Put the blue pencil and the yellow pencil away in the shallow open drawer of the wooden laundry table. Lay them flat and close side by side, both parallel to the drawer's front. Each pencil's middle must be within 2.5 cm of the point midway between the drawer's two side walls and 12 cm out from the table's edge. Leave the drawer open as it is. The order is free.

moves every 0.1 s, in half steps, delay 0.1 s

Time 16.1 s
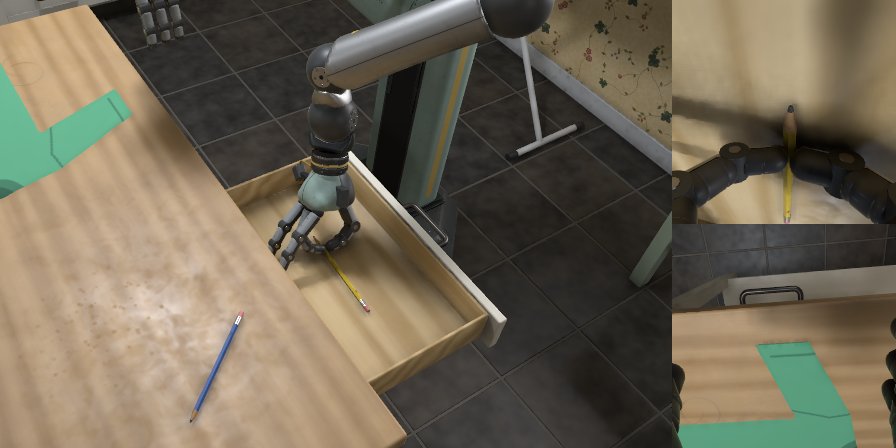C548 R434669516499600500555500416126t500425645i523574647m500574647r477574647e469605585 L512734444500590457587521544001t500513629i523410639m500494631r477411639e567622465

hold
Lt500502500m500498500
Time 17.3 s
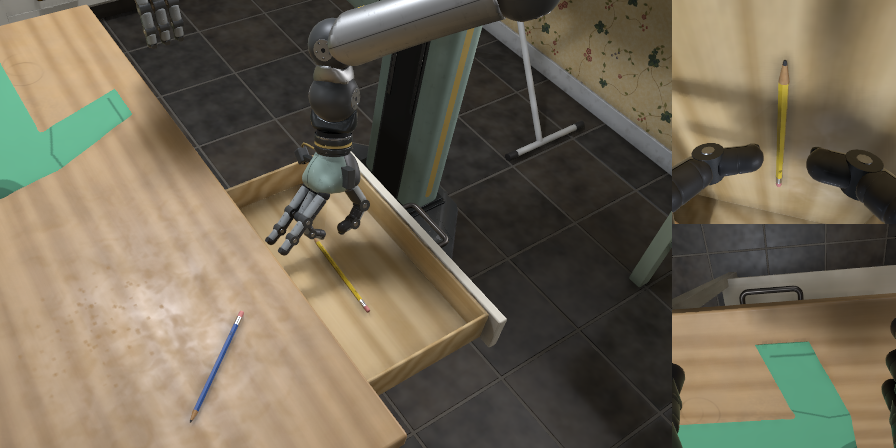C548 R434669515499600500555500416126t500425645i523574647m500574647r477574647e469605585 L516720447507591459585515550024t500522629i523401632m500480631r477398630e572613470

L484404474508518492500i500496496e510446540
L462424442506532498500i500497498
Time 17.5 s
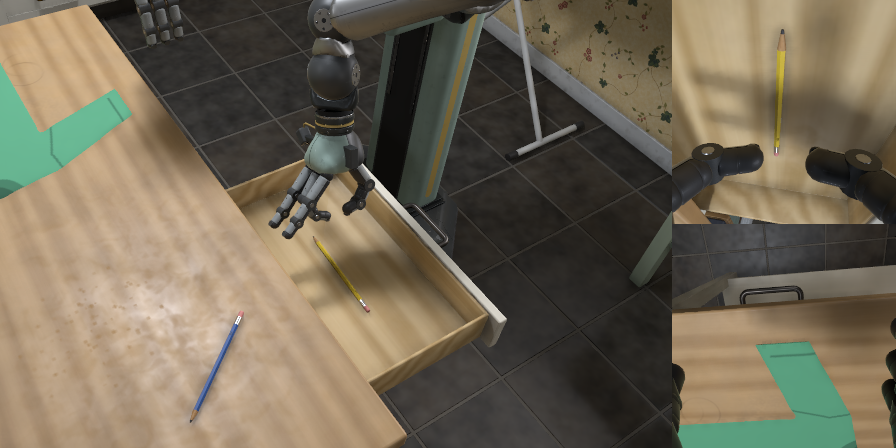C548 R434669516499600500555500416126t500425645i523574647m500574647r477574647e469605585 L516709446510592462587511548024t500522629i523400632m500480631r477399630e574607475

L446450420506538504500i500498498
L440474410508540510500i500497497r500498498e504526480
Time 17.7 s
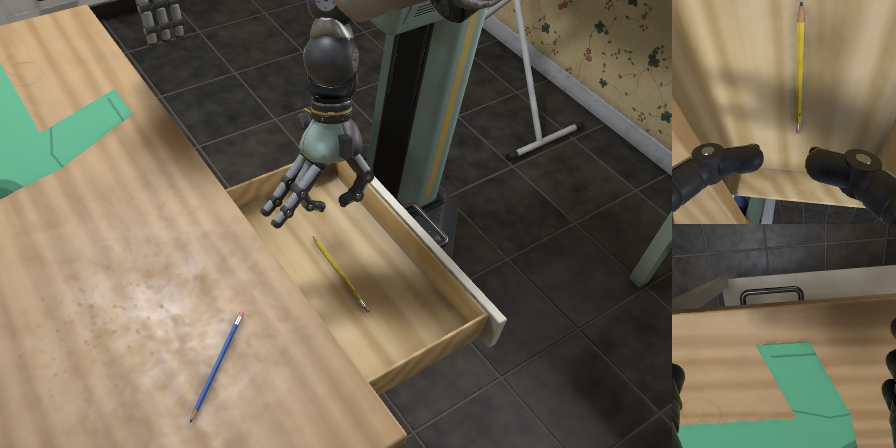C548 R434669516499600500554500416126t500425645i523574647m500574647r477574647e469605585 L510701438504593463593510536024t500522629i523399631m500480631r477399631e575607475

L438482406508542512500e494532476
L438482408506542512500i500499499
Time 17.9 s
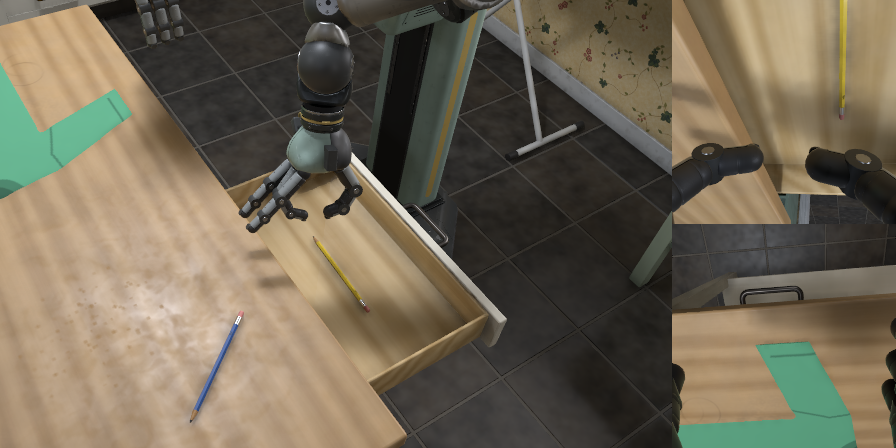C548 R434669515499600500555501416126t500425645i523574647m500574647r477574647e469605585 L502699425493594468598514517024t500522629i523398629m500480631r477399631e574610473

L438486410506542510500
L436492408508542510500
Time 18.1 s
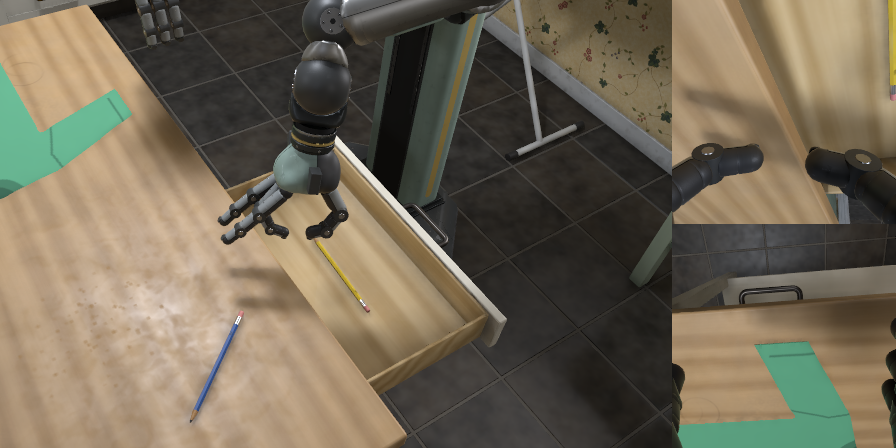C548 R434669515499600500555500416126t500425645i523574647m500574647r477574647e469605585 L495698414484595472599517502024t500522629i523397629m500480631r477399631e570612471

L438502410508542510500
L444508418508538508500
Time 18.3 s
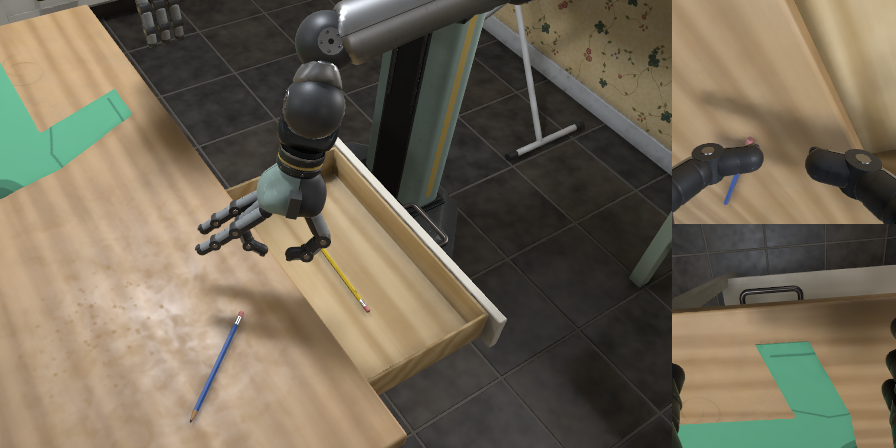C548 R434669516499600500554500416126t500425645i523574647m500574647r477574647e469605585 L488698404477595479597520487024t500522629i523398629m500480631r477399631e562615469

L456510436508530506500
L468508456504522506500
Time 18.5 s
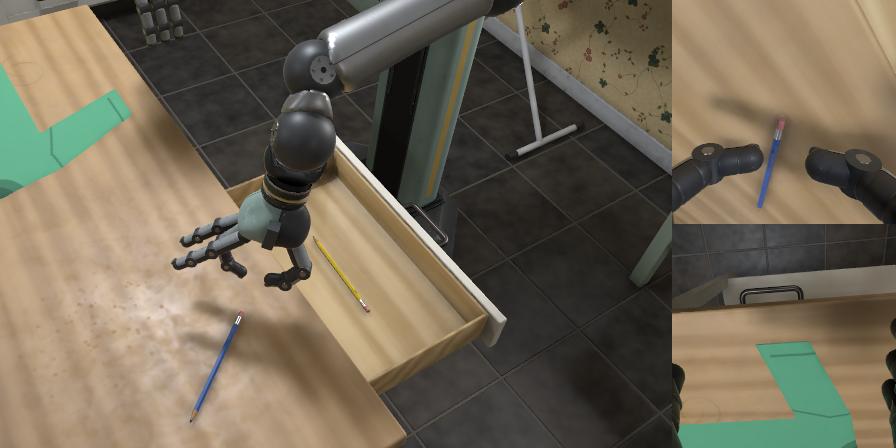C548 R434669515499600500555500416126t500425645i523574647m500574647r477574647e469605585 L484699397474595484595522478024t500522629i523398629m500480631r477399631e553620468

L484504480500512504500
hold
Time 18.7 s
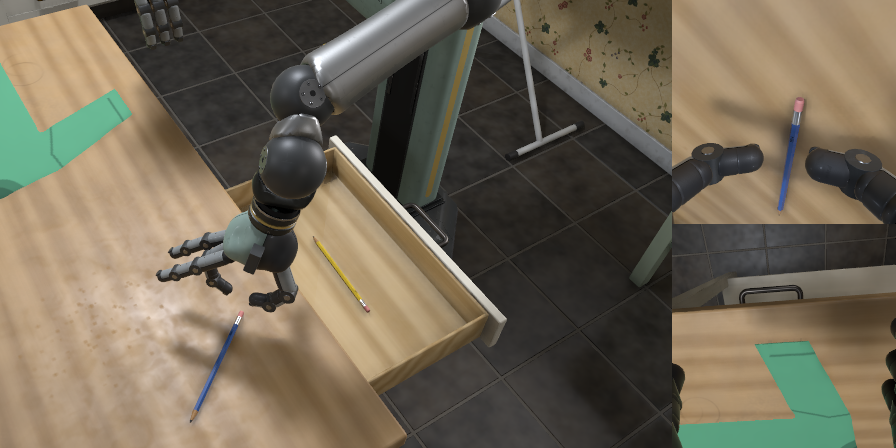C548 R434669515499600500555500416126t500425645i523574647m500574647r477574647e469605585 L481700393472595487593524472024t500522629i523398629m500480631r477399631e549623467

L502496502
hold
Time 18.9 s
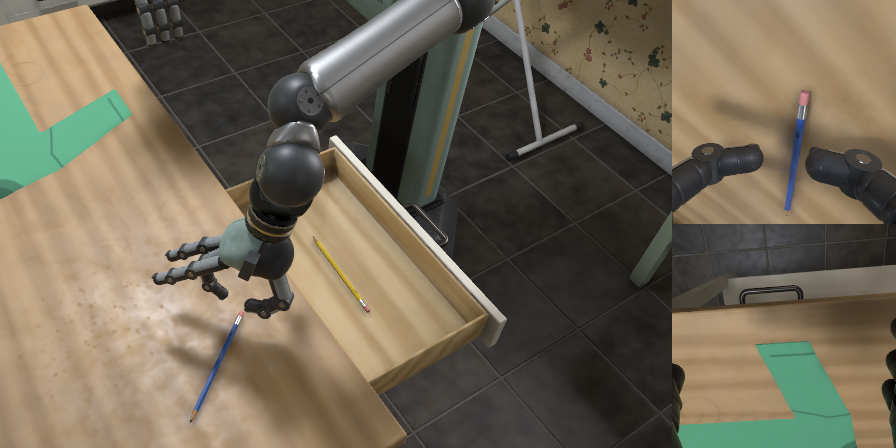C548 R434669515499600500555500416126t500425645i523574647m500574647r477574647e469605585 L481700393471595487593524471024t500522629i523398629m500480631r477399631e549623467

hold
L492518484
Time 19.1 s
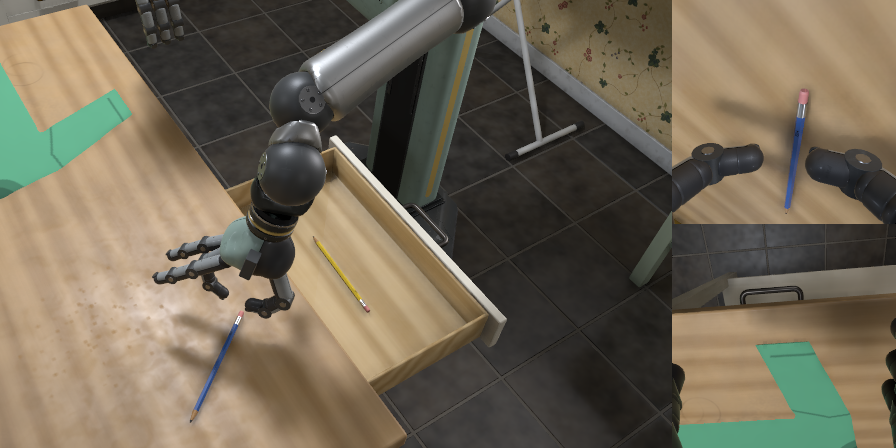C548 R434669516499600500554500416126t500425645i523574647m500574647r477574647e469605585 L481700393471595487593524471024t500522629i523398629m500480631r477399631e549623467

L486538466
L488546472
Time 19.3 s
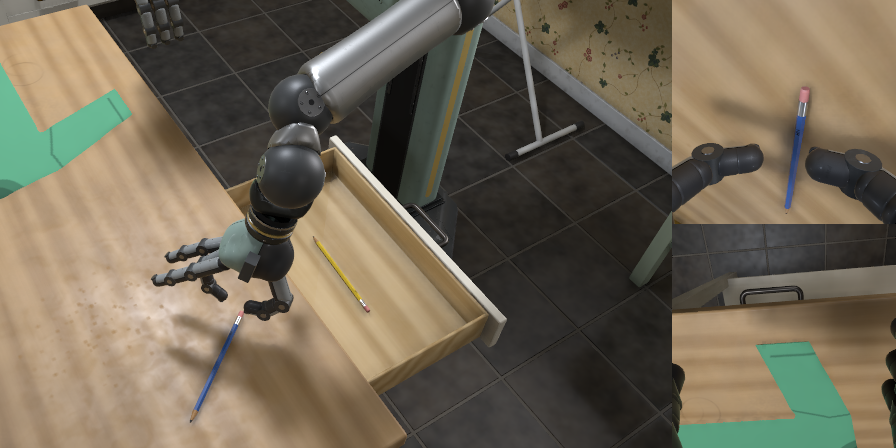C548 R434669516499600500554500416126t500425645i523574647m500574647r477574647e469605585 L479704389471595487593524471024t500522629i523398629m500480631r477399631e544628466

L494540486500500500500
L500528496
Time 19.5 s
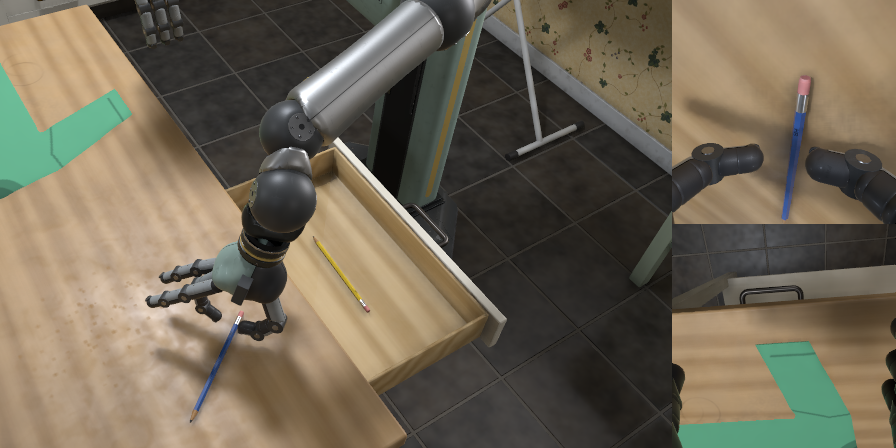C548 R433669515499600500555500416126t500425645i523574647m500574647r477574647e469605585 L478708387471595487593524471024t500522629i523398629m500480631r477399631e542632465

L502518502
L502508504
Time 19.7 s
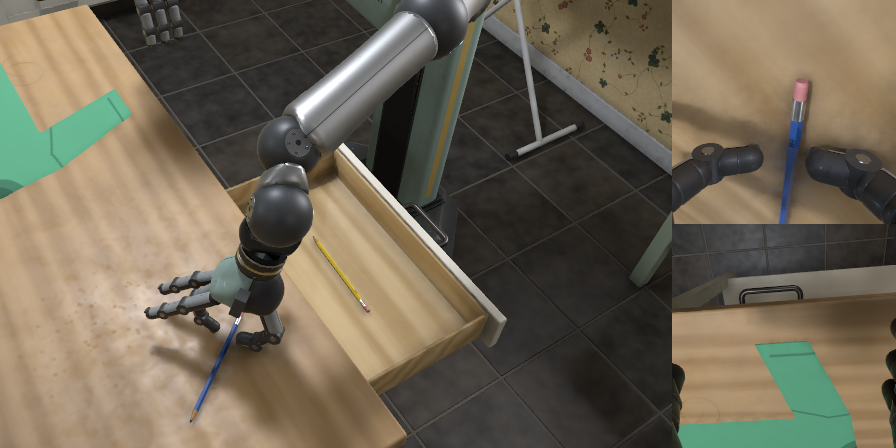C548 R434669515499600500555500416126t500425645i523574647m500574647r477574647e469605585 L478711386471595487593524471023t500521629i523398629m500480631r477399631e542633465

hold
hold
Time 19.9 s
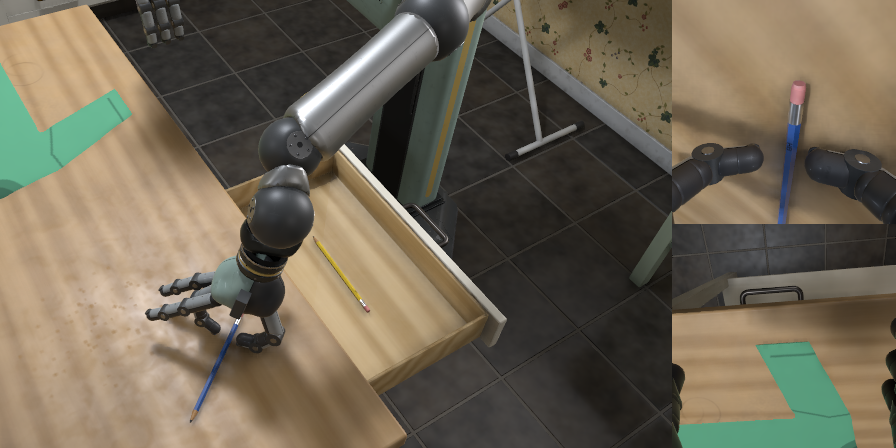C548 R434669516499600500555500416126t500425645i523574647m500574647r477574647e469605585 L478711386471595487593524471023t500521628i523398629m500480631r477399631e542633465

L502506504
Lt500499501m500502500r500498498
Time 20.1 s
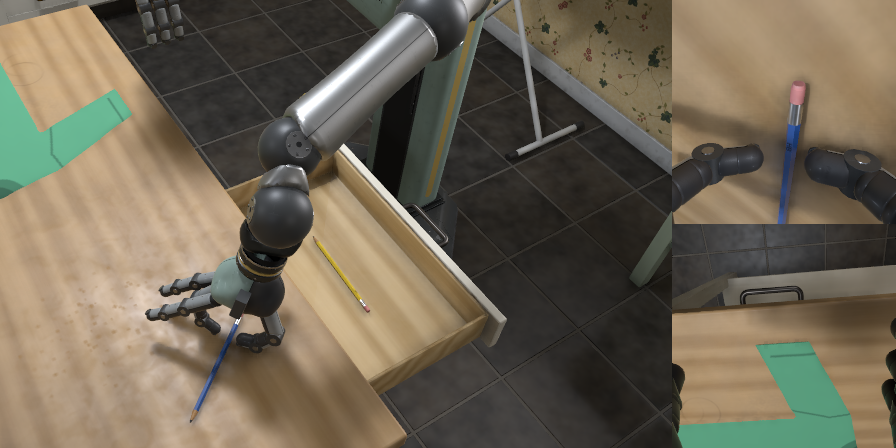C548 R434669516499600500555500416126t500425645i523574647m500574647r477574647e469605585 L478711386472595487593523471023t500521628i523398629m500480631r477399631e541633465

Lt500496501m500505500
hold
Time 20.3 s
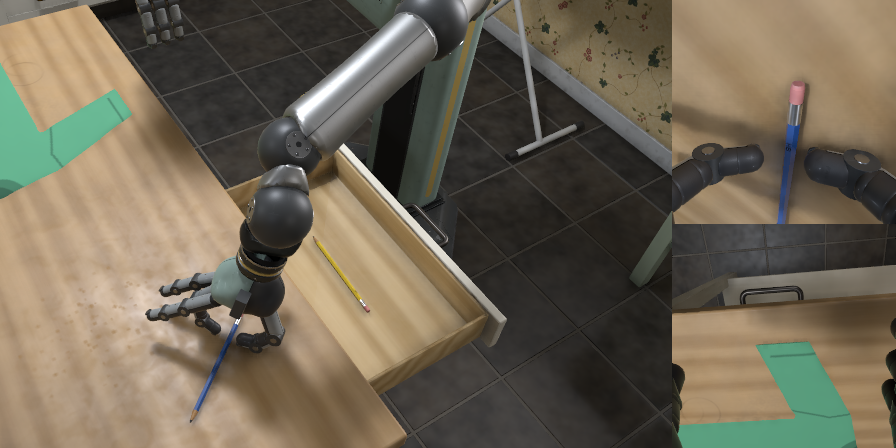C548 R434669516499600500555500416126t500425645i523574647m500574647r477574647e469605585 L479711386472595487593523471021t500520628i523398629m500482631r477399631e541633465

Lt500496501m500505500r500498498
Lt500496500m500505500
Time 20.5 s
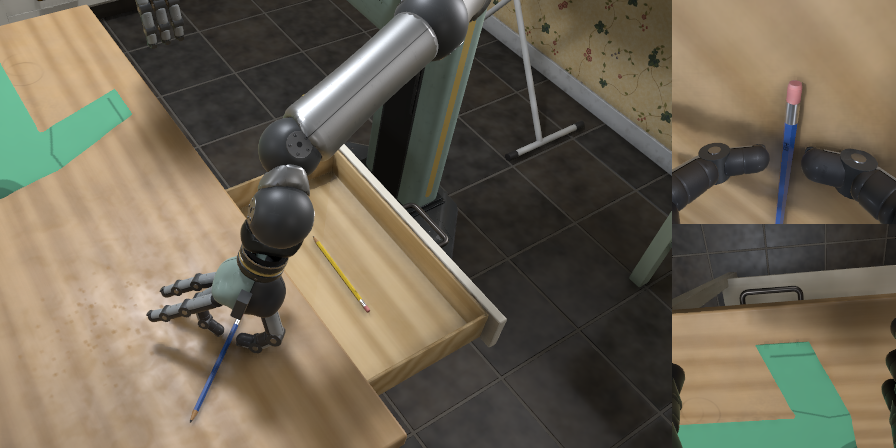C548 R434669516499600500555500416126t500425645i523574647m500574647r477574647e469605585 L479711386472595487593523471016t500519629i523398629m500485631r477400631e542633465

Lt500496500m500505500
Lt500496500m500505500
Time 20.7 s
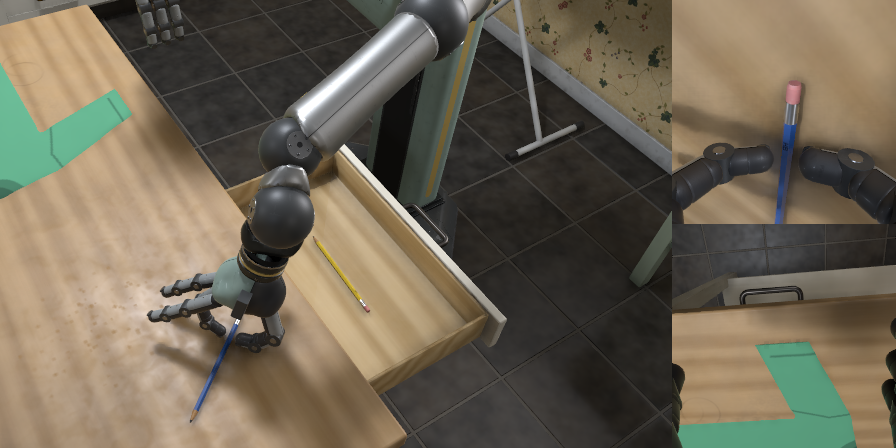C548 R434669516499600500555500416126t500425645i523574647m500574647r477574647e469605585 L479711386472595487593523471010t500516629i523398629m500488631r477400632e542633465

Lt500496500m500505500
Lt500496500m500505500
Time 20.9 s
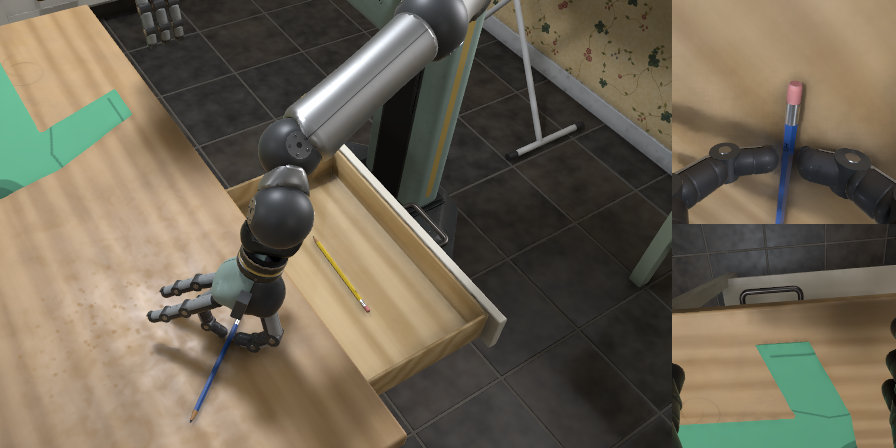C548 R434669516499600500555500416126t500425645i523574647m500574647r477574647e469605585 L479711386472595487593523471007t500515629i523398629m500490631r477400632e542633465

Lt500496500m500505500
Lt500496500m500504500
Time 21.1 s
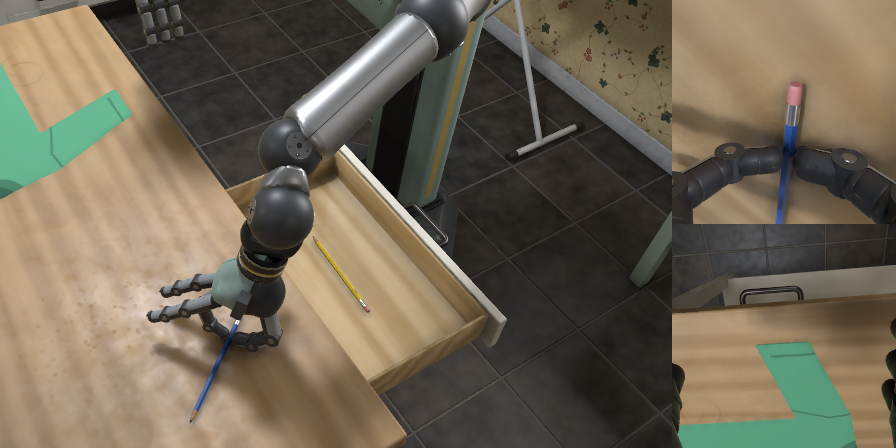C548 R434669516499600500555500416126t500425645i523574647m500574647r477574647e469605585 L479711386472595487593524471002t500513629i523398629m500493631r477400632e542633465

Lt500496500
Lt500500499m500502498
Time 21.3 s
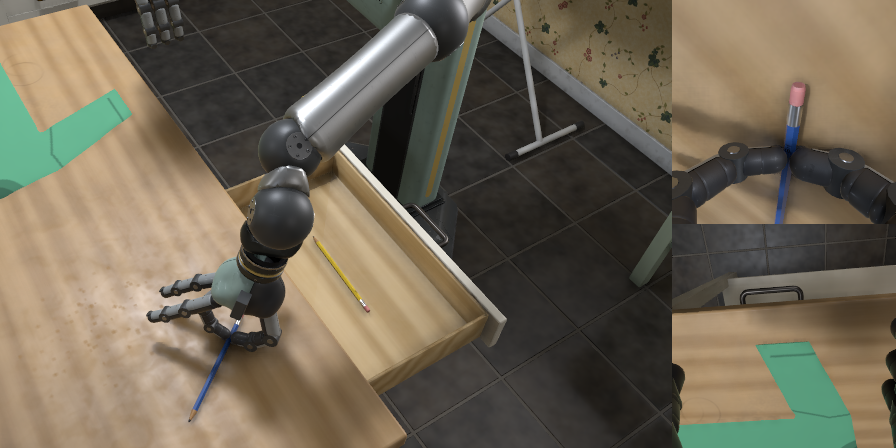C548 R434669516499600500554500416126t500425645i523574647m500574647r477574647e469605585 L479711386472595487593524471001t500512629i523398629m500494631r477400632e542633464

Lt500498498i500504504m500506496r500500499
L500502504i500506505r500503503
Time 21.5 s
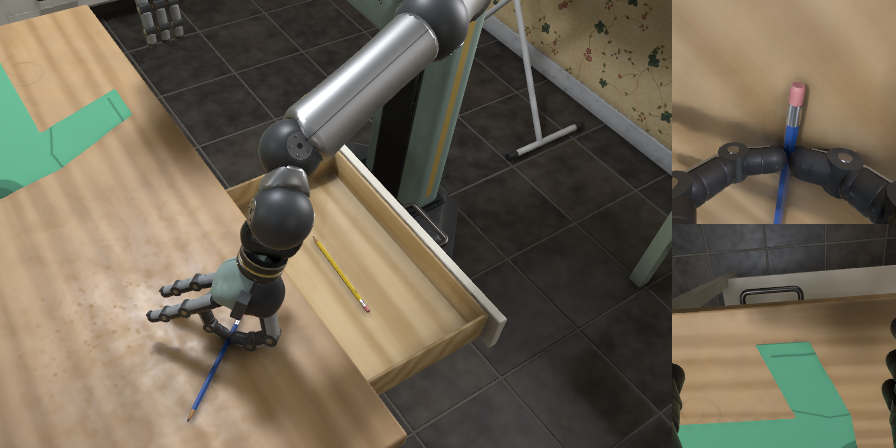C548 R434669516499600500554500416126t500425645i523574647m500574647r477574647e469605585 L478711386471595487593524471001t500513629i523398629m500494631r477400632e542633464

L500494504t500497499i500506505r500505504
L502486504i500506505r500505504
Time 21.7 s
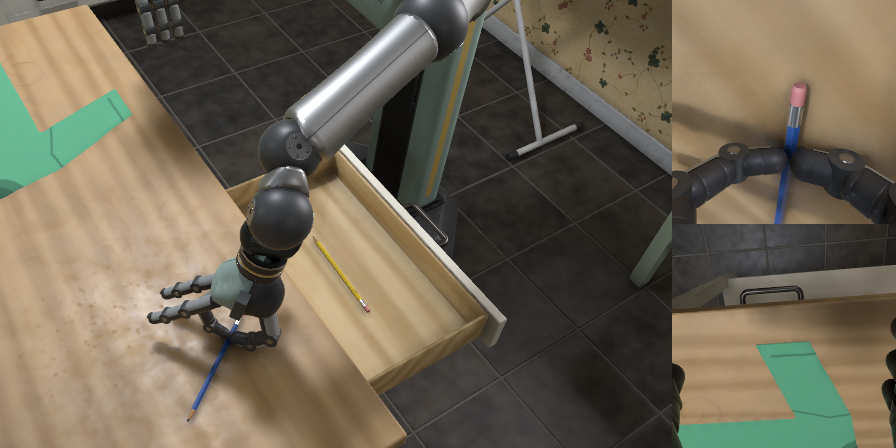C548 R434669515499600500554500416126t500425645i523574647m500574647r477574647e469605585 L478711386472595487593524471001t500513629i523403633m500494631r477404635e542633465

L502478504i500506505r500504503
L502474506i500507505m500505498r500504503
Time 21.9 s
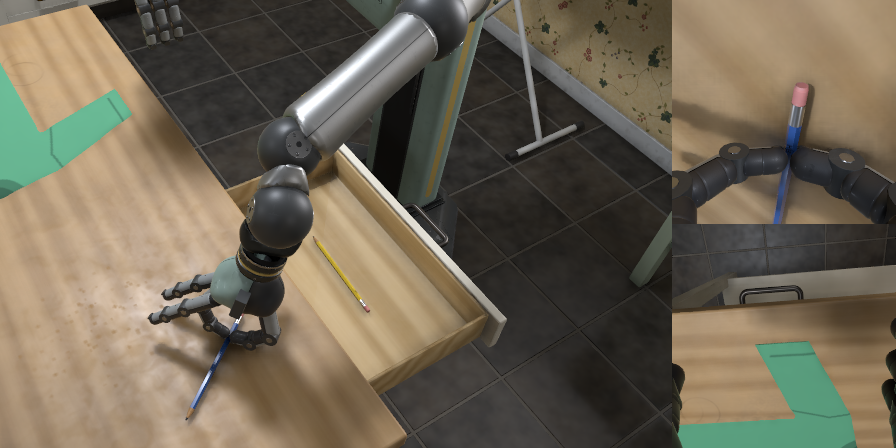C548 R434669515499600500555501416126t500425645i523574647m500574647r477574647e469605585 L478709386471595487593524472001t500513629i523405635m500494631r477406637e542632465

L500472504t500498499i500502502m500503499r500501500
L500474504i500499499r500499499
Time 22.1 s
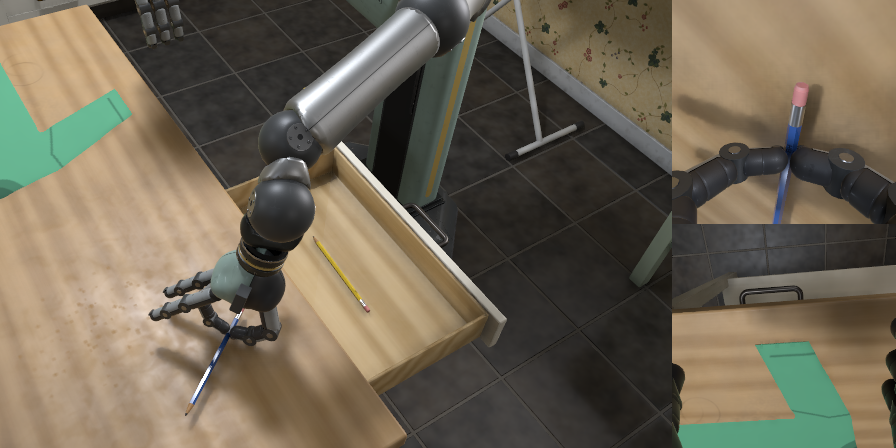C548 R434669516499600500555500416126t500425645i523574647m500574647r477574647e469605585 L478707386471595487593524471001t500513629i523409639m500494631r477408638e542631465

L500482504i500499499m500503498
L502490504i500499499r500501501
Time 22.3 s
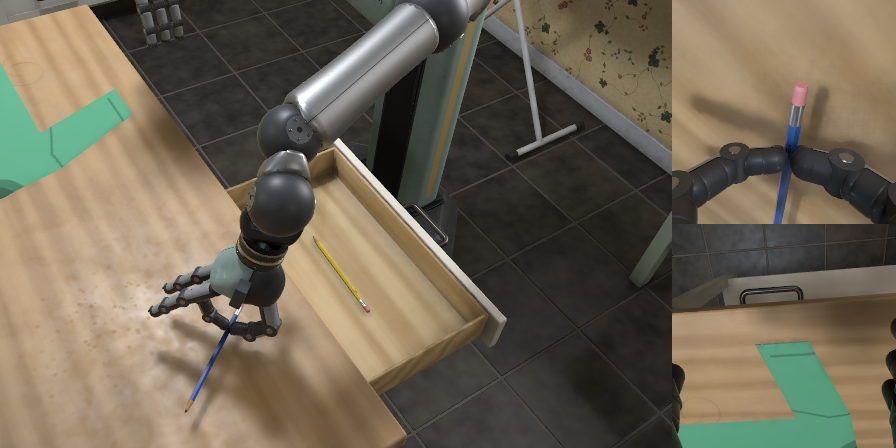C548 R434669515499600500555500416126t500425645i523574647m500574647r477574647e469605585 L478705386471595487593524471001t500513629i523407637m500494631r477407637e541630466

hold
Li500501501r500501501
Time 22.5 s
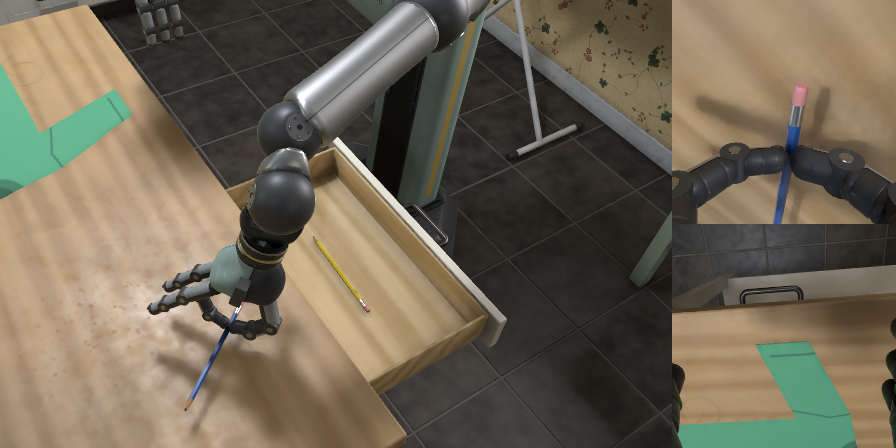C548 R434669515499600500555500416126t500425645i523574647m500574647r477574647e469605585 L478704386471595487593524471001t500513629i523407637m500494631r477408638e541630466

L504498508500498500500r500499499
L516490526500490498500i500501501r500497498
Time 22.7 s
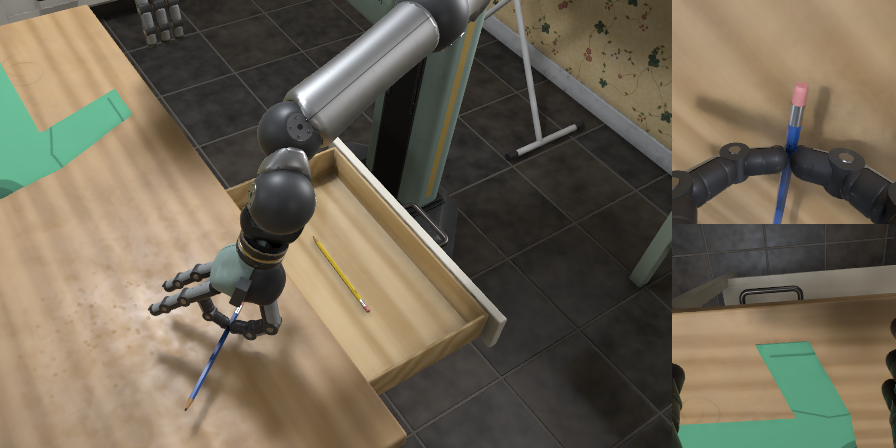C548 R434669515499600500555500416126t500425645i523574647m500574647r477574647e469605585 L479705387472595487593524473001t500513629i523408638m500494631r477408638e542630466

L532480550500480496500i500499499
L550478576500472494500i500498498r500499499
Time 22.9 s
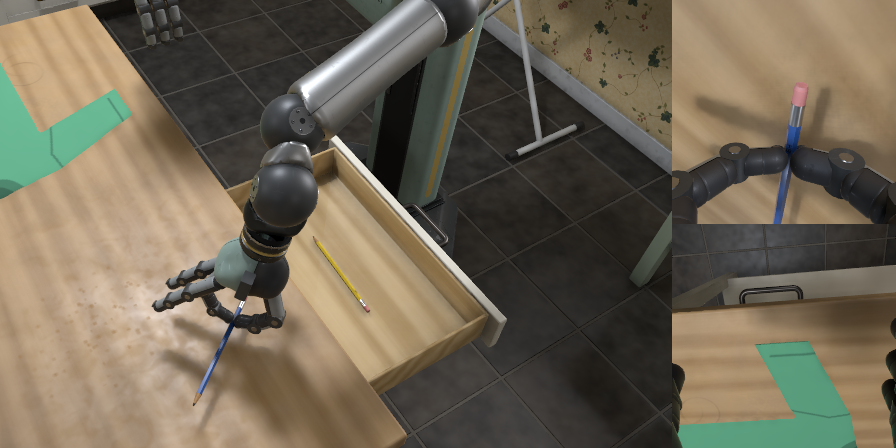C548 R433669515499600500555500416126t500425645i523574647m500574647r477574647e469605585 L482703391474595485595523479001t500513629i523408638m500494631r477405636e548624466

L562486592500468492500r500499499
L564494596500468490500t500498498i500501500
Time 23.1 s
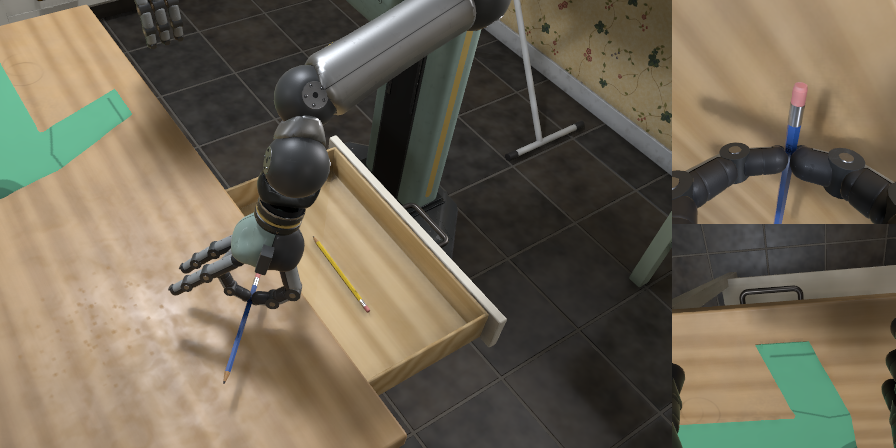C548 R434669516499600500554500416126t500425645i523574647m500574647r477574647e469605585 L488702401478596482597521491001t500513629i523407637m500495631r477406636e559619467

L564498598502466490500t500497498i500503502r500501501
L564500598502466490500i500504503m500504498r500503502
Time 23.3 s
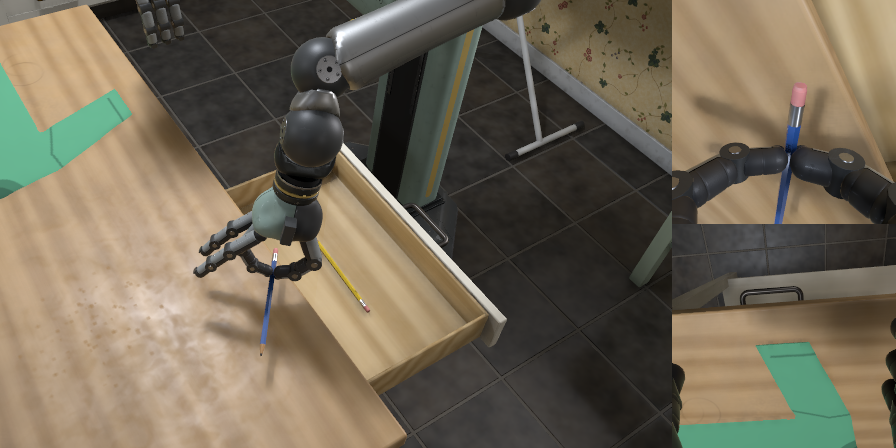C548 R434669516499600500554500416126t500425645i523574647m500574647r477574647e469605585 L495702412483596480598518503001t500513629i523408637m500494631r477405635e569616468

L566500596504466490500t500496498i500505503m500505498
L566500596504466490500i500505503
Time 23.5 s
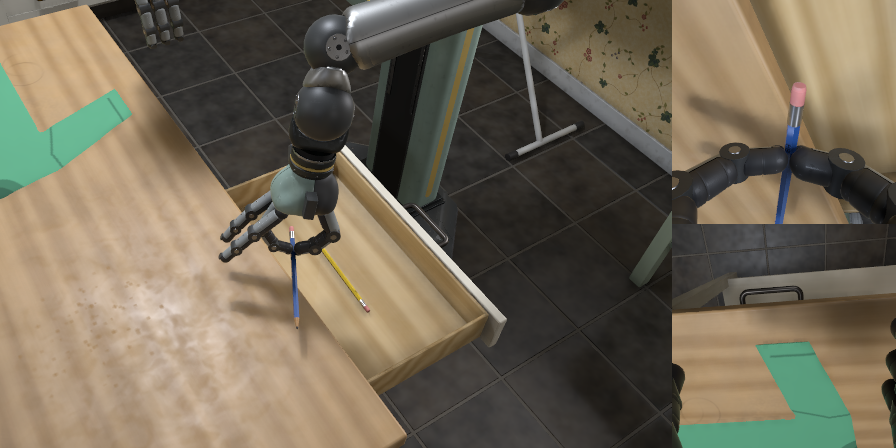C548 R434669515499600500554500416126t500425645i523574647m500574647r477574647e469605585 L502702422489597479598515515001t500513629i523410639m500494631r477408638e576615469

L566502598504464492500i500505503m500505497r500504502e540486514
L564514594506464494500i500504502r500505503e534484516
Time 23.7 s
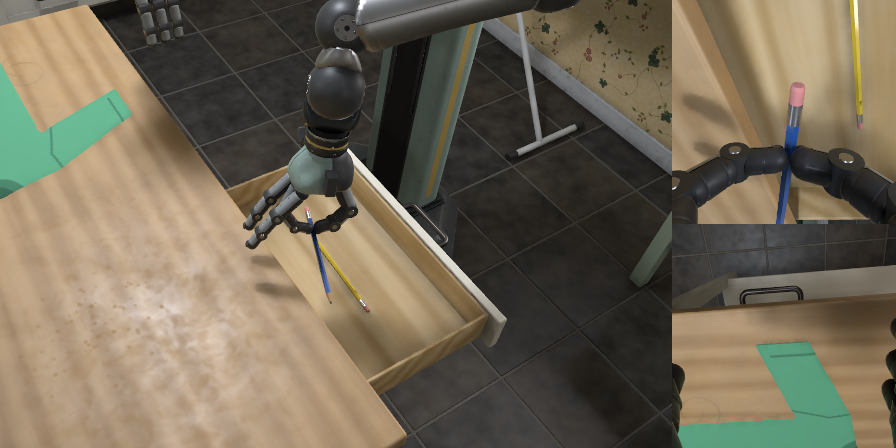C548 R434669515499600500555500416126t500425645i523574647m500574647r477574647e469605585 L509702433494597478595512529001t500513629i523413641m500494631r477409638e582614471

L558532584506464496500i500504502m500506497r500506503e524490512
L538564558502466500500r500506503
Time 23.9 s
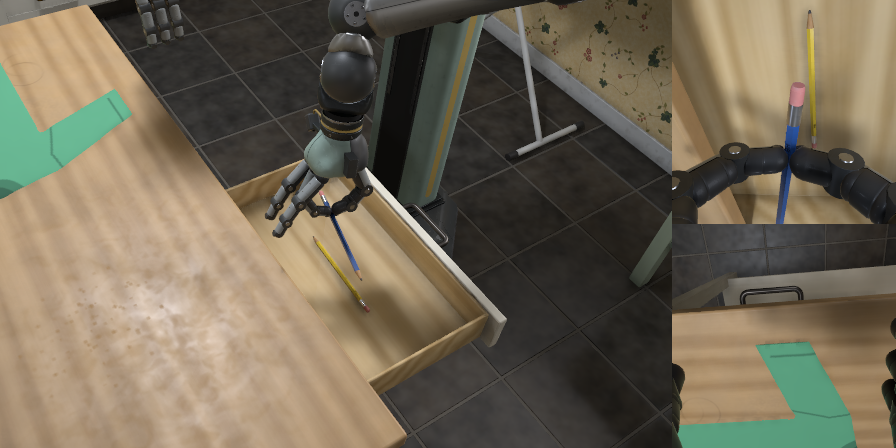C548 R434669516499600500554500416126t500425645i523574647m500574647r477574647e469605585 L515706442498598480590511541001t500513629i523416642m500494631r477413640e586613473

L518592528498470506500
L506598508496480510500
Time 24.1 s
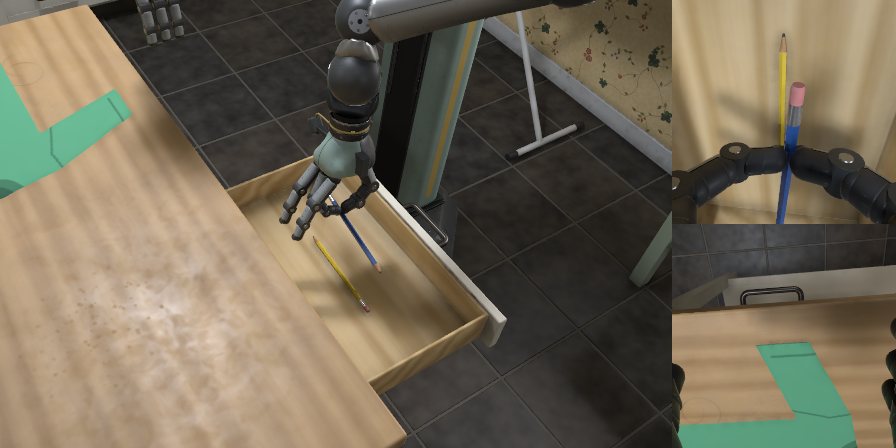C548 R434669516499600500554500416126t500425645i523574647m500574647r477574647e469605585 L517716446498598478585513552000t500513629i523417642m500495631r477416642e586617470

L498584502494492512500
L498562502494498510500
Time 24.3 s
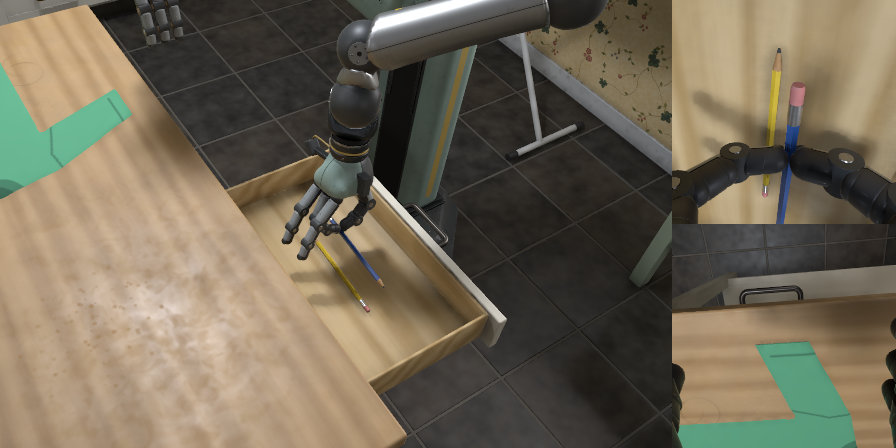C548 R434669515499600500555501416126t500425645i523574647m500574647r477574647e469605585 L517728445494597476582518555000t500513629i523417643m500495631r477417642e586622467

L500544502496500506500
L500528502m500505497
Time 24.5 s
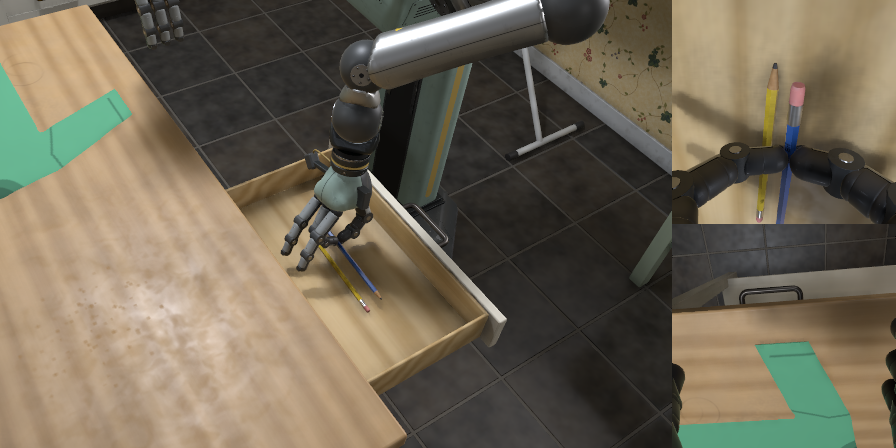C548 R434669516499600500555500416126t500425645i523574647m500574647r477574647e469605585 L517732445493596475581520554000t500513629i523417643m500495631r477417642e586625466

L500518502t500497498i500498499m500503498r500498499
L500508502i500495498r500496498
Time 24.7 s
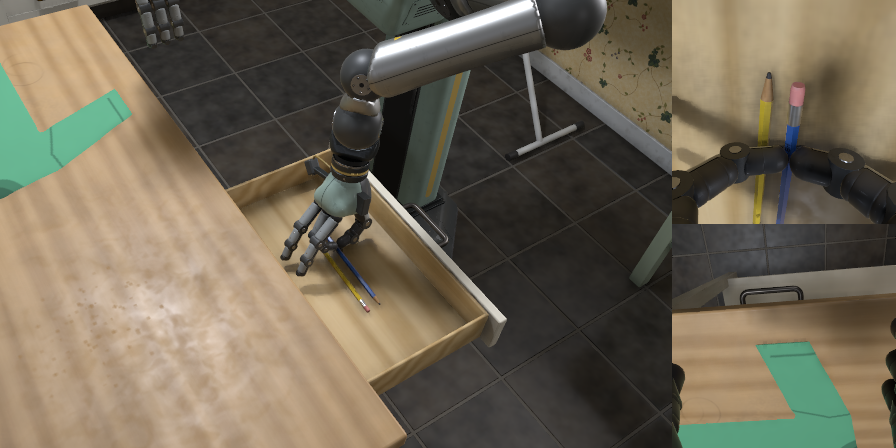C548 R434669516499600500554500416126t500425645i523574647m500574647r477574647e469605585 L517734445493596475582520554001t500513629i523417642m500494631r477416642e585626465

Li500494497r500495497
Li500495497r500495497
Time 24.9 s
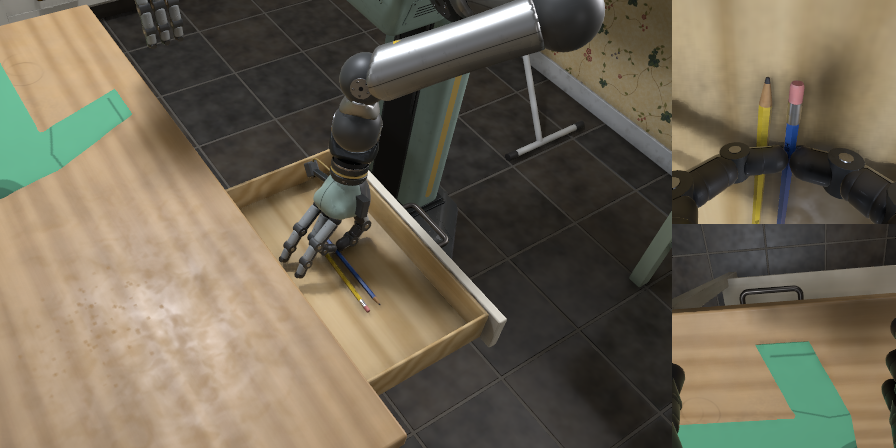C548 R434669515499600500554500416126t500425645i523574647m500574647r477574647e469605585 L517734445493596475582520554001t500513629i523413641m500494631r477414641e585626465

hold
L500498502
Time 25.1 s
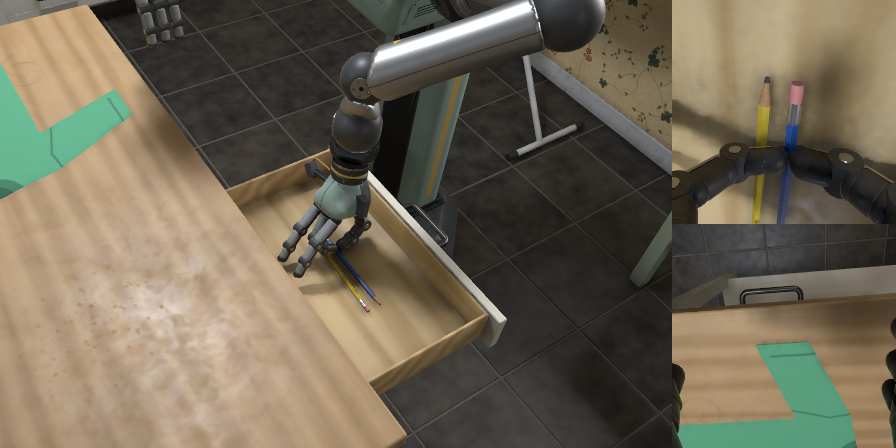C548 R434669516499600500555500416126t500425645i523574647m500574647r477574647e469605585 L517734445493596475582520554001t500513629i523411639m500494631r477411639e585626465

L498498502500502500500
L496498500500506500500
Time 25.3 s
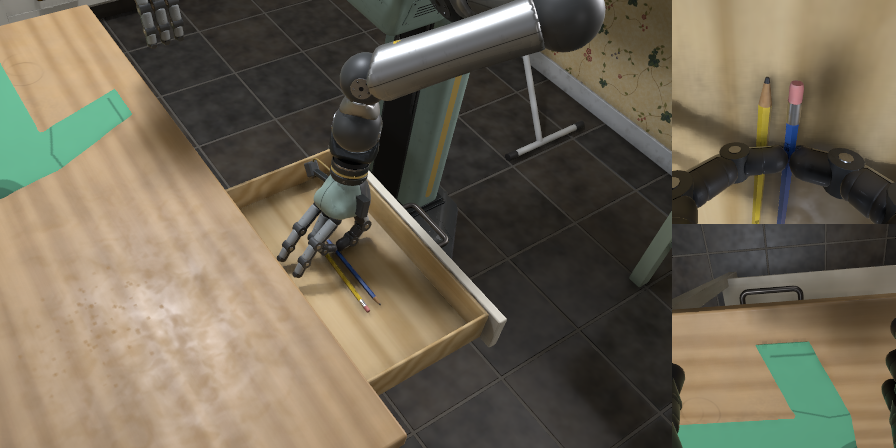C548 R434669515499600500555500416126t500425645i523574647m500574647r477574647e469605585 L516734445492596475582520553001t500513629i523410639m500494631r477411639e585626465

hold
hold
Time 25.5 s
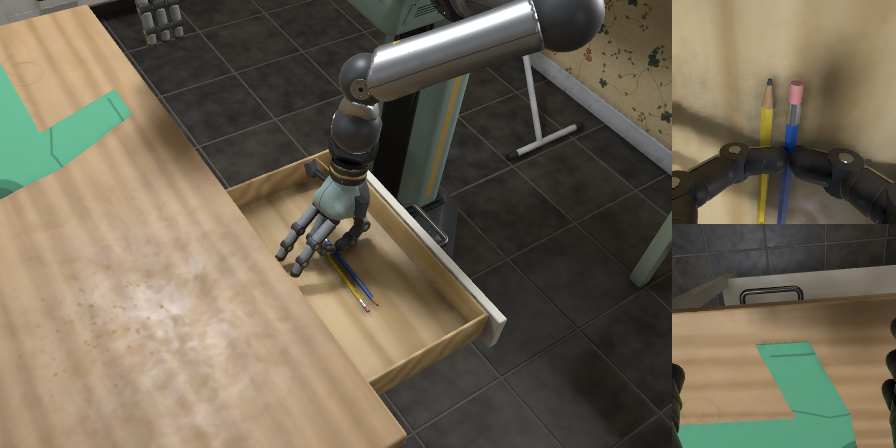C548 R434669515499600500555500416126t500425645i523574647m500574647r477574647e469605585 L516734445492596475583520552001t500513629i523410639m500494631r477411639e585626465

L500498502
hold
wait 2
